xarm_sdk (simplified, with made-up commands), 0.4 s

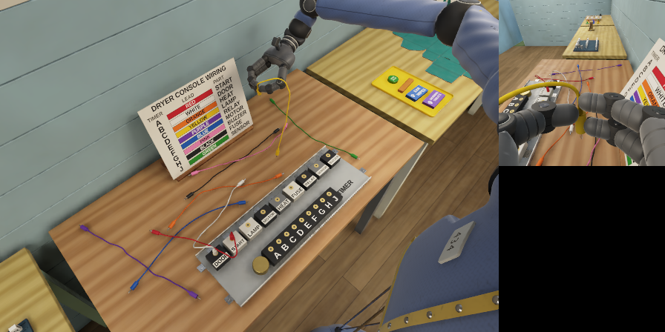R 720 -510 314, 13 91 -39, 98 -19 -11, 2, tips 0 -15 159, 15 5 160, -15 13 161. Base. Camera 307 243 1031, 31 -52 -80, -87 -49 -2
arm.set_servo_cartesian([719.6, -509.9, 313.9, -164.2, -66.3, 64.8])
arm.set_gripper_position(11)
arm.move_thumb(0.0, -15.1, 159.0)
arm.move_index(15.2, 5.3, 160.4)
arm.move_middle(-15.2, 13.4, 161.2)
base.move(0.0, 0.0, 0.0)

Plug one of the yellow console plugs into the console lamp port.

arm.set_servo_cartesian([741.2, -418.8, 248.5, -160.9, -70.0, 68.8])
arm.set_gripper_position(0)
arm.move_thumb(0.0, -8.5, 155.6)
arm.move_index(15.2, 0.8, 158.0)
arm.move_middle(-15.2, 6.5, 157.9)
base.move(0.0, 0.1, 0.0)
